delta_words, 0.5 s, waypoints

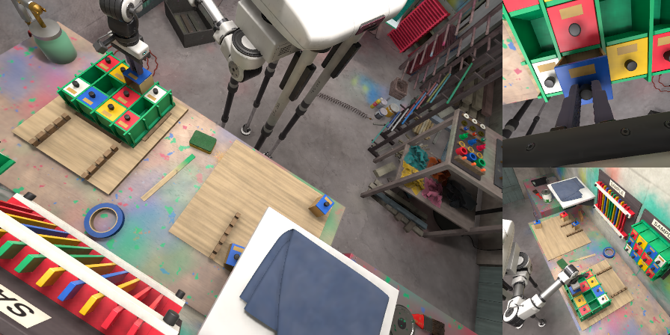R -250 690 606, -1 100 1, -86 -1 50, 16. Base. Camera 1753, 21 91 36, 97 -22 0

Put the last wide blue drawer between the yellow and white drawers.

R down 53 close 16 B500500500
